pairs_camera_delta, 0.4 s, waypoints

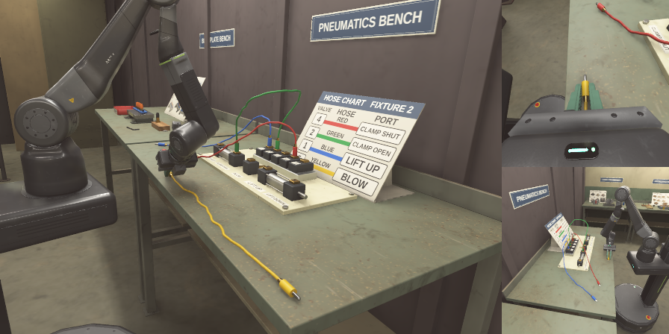R -257 16 1105, -39 41 82, 87 -11 47, 13. Base. Camera 356, 3 -96 -29

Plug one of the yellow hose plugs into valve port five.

position x=+24 y=-33 z=-37 rotation rx=-5.5 ry=-8.5 rz=-7.3 grip=-13 | base forward=+0 left=+0 turn_left=+0.0
